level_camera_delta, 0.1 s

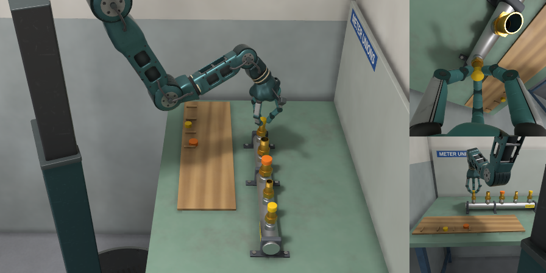R 190 989 1424, 0 100 0, -100 0 1, 18, tips 0 -18 151, 14 8 152, -15 9 151. Base. Camera 1960, 0 60 80, 100 0 0

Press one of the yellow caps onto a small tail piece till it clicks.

R500509500500500500485t500520489i473483479m526484482 B500500500
